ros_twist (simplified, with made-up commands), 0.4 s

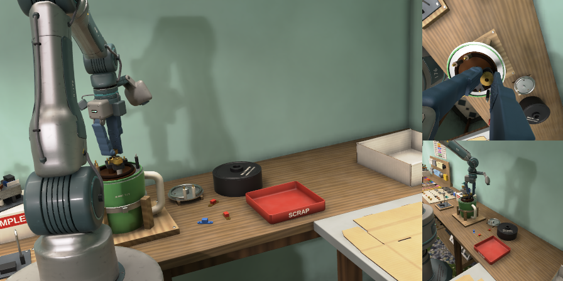R 484 59 219, -1 0 -100, 95 -30 -1, 22. Camera -866 -457 681, 93 17 -31, 15 -98 -10

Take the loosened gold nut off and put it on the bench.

twist: {linear: {x: -0.001, y: 0.019, z: 0.002}, angular: {x: 0.01, y: 0.00, z: 1.69}}
gripper: {position: 0.000}
